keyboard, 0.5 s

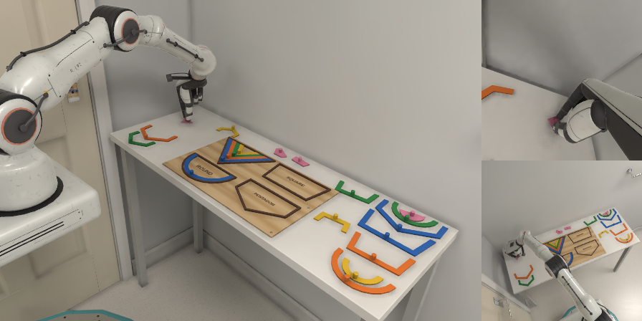R -190 663 1473, 1 100 1, -40 0 92, 0, tips 22 51 177, 23 79 178, 9 62 105, -14 57 93, -30 56 84. Base. Camera 690, 2 51 86, 100 -3 0

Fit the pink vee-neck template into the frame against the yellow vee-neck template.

> d15 r33 s15 index 0 1 1 middle 0 0 -7 ring 0 1 -7 little 0 2 -5
